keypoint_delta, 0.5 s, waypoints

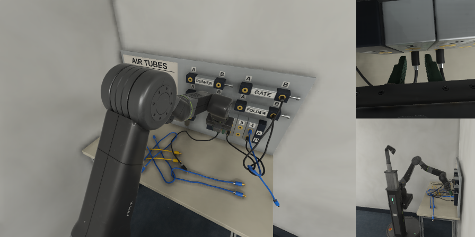R 203 505 570, 21 89 40, 89 0 -45, 32. Base. Head -63 37. Camera 1417, 0 60 80, 100 0 0

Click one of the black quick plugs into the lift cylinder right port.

R447450454520501499511501484 B500500500 E501500
